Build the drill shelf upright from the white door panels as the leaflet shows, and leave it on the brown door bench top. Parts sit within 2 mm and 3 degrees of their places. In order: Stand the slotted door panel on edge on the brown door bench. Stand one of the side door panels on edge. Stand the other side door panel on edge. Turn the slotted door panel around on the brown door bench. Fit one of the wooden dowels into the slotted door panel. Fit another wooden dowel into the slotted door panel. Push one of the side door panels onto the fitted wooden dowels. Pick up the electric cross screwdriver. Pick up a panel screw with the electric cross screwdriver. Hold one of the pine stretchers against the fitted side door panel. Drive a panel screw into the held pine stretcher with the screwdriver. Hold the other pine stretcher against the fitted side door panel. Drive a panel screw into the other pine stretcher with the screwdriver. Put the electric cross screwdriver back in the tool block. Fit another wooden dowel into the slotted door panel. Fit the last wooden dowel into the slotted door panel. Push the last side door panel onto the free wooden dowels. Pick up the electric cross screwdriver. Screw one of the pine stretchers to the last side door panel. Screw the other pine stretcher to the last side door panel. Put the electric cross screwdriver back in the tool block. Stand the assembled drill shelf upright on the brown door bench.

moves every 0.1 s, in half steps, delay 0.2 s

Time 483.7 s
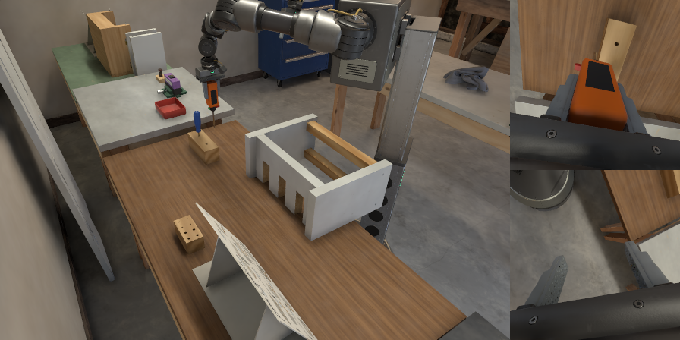C537 R539633686484593466409473469072e609564726 L452668605499600501414500450042e480572554

L502496500500498500500
hold
hold
L497502494
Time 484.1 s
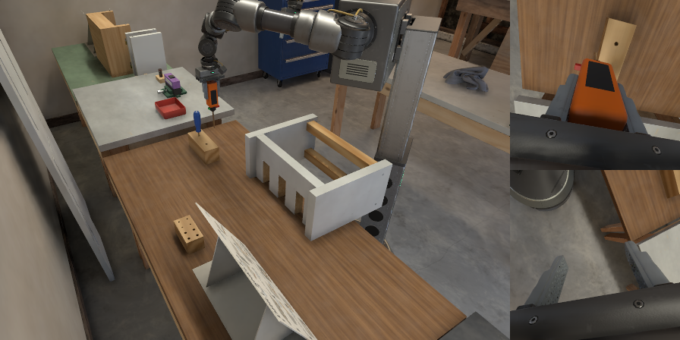C537 R539633686484593466409473469072e609564726 L452668605499600501414500449042e480572555

L493504487
L486510478
L480516471
L475522466
